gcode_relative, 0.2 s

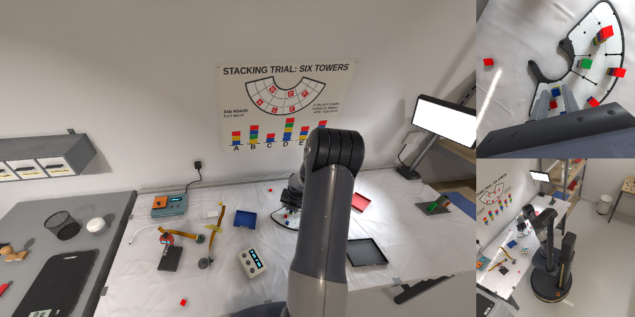R 520 -180 42, 18 -12 -98, -56 -83 -1, 28. Base. Head -8 38. Camera 27 141 758, 78 -11 -62, -14 -99 0

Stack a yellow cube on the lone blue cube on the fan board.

G91 G1 X-0.1 Y0.6 Z9.6 A0.0 B0.1 C0.3 S27.7
